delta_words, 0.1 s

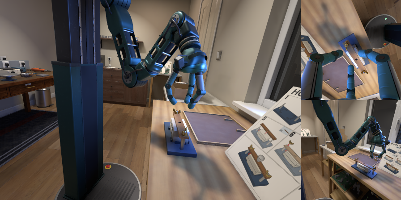R 120 124 437, 0 100 0, -46 0 89, 46, tips 0 -32 152, 27 15 152, -27 15 152. Base. Camera 309, 3 29 96, 100 -9 0

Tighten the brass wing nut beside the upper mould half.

R up 1 open 1t500500500i500500500m500500500 B500500500
